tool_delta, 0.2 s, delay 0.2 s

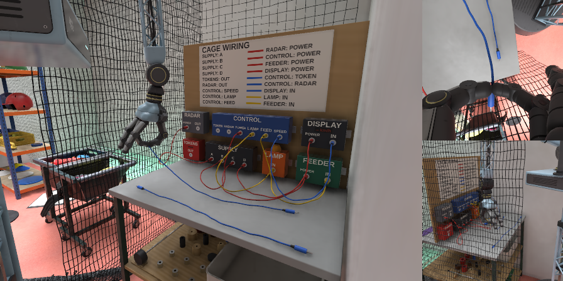R -252 216 868, -19 98 1, -76 -14 -63, 0, tips 0 -13 158, 30 99 175, 0 8 160, -30 95 176. Base. Camera 390, 0 22 98, 100 0 0

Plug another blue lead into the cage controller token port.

R491574425497498525501t500511493i500497501m500481488r500500500 B500500500
